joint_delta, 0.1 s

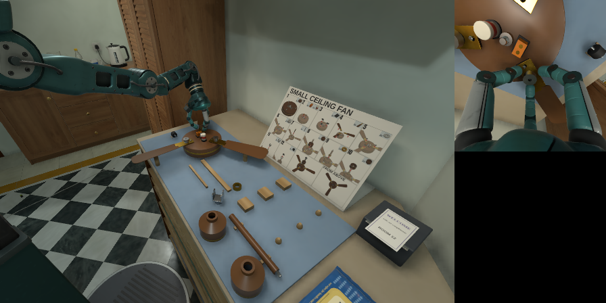R joints -1 60 32 -37 -110 -68, 623 -51 87, 0 0 -100, 47 88 0, 34, tips 0 -25 153, 21 12 152, -22 13 152. Torso joints 701. Base. Camera -99 -572 566, 72 39 -58, 46 -89 -2

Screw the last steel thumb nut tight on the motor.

R500505491501503503501t500500500i500500500m500500499 B500500500
